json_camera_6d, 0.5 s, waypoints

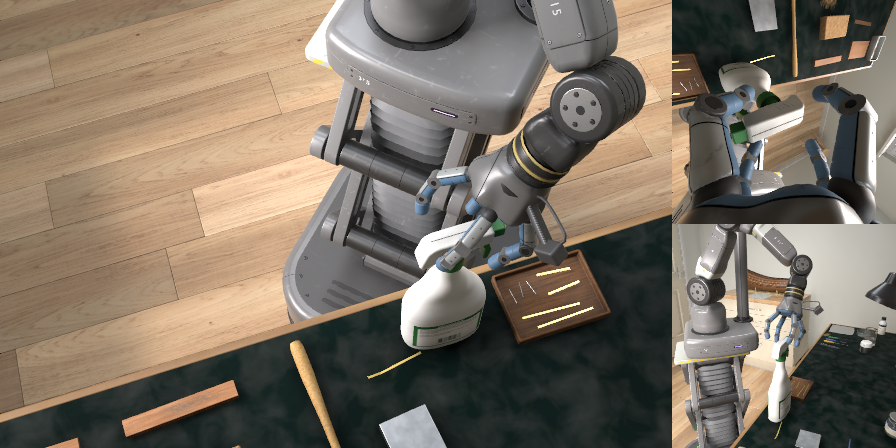R 133 10 985, -44 53 73, -80 -60 -5, 82, tips 0 -48 123, 47 0 123, 0 47 123, -48 0 123. Camera 1155, -5 -47 -88
{"arm": {"position": [0.133, 0.010, 0.985], "rotation": [-0.411, 0.602, -0.685, -0.800, -0.598, -0.046], "gripper": 0.082, "thumb": [0.000, -0.048, 0.123], "index": [0.047, 0.000, 0.123], "middle": [0.000, 0.047, 0.123], "ring": [-0.048, 0.000, 0.123]}}

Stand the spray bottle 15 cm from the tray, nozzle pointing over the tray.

{"arm": {"position": [0.153, -0.052, 0.932], "rotation": [-0.411, 0.602, -0.684, -0.799, -0.599, -0.047], "gripper": 0.123, "thumb": [0.000, -0.071, 0.124], "index": [0.072, 0.000, 0.123], "middle": [0.000, 0.072, 0.123], "ring": [-0.072, 0.000, 0.123]}}
